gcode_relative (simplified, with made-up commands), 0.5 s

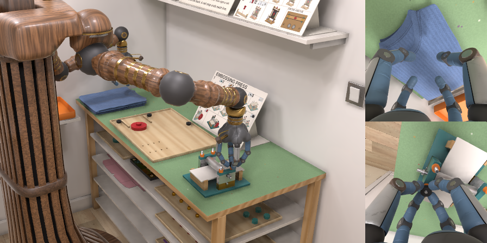R 500 -580 118, 0 0 -100, 54 84 0, 20, tips 0 -20 179, 21 0 178, -1 20 179, -19 0 179. L 665 506 137, 0 0 -100, 0 -100 0, 70, tips 0 45 179, 45 0 179, 0 -45 179, -45 0 179. Base. Camera -706 -1751 1030, 57 71 -40, 78 -62 1

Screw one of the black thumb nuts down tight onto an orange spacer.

T1 G91 G1 X-0.1 Y-0.5 Z-0.3 A0.0 B0.2 C-51.6 S5.4
T1 M100 (index) 1.0 -1.0 0.5
T1 M100 (middle) 1.1 -0.7 -0.6
T2 G91 G1 X0.0 Y-0.4 Z0.2 A0.0 B0.0 C0.0 S70.1
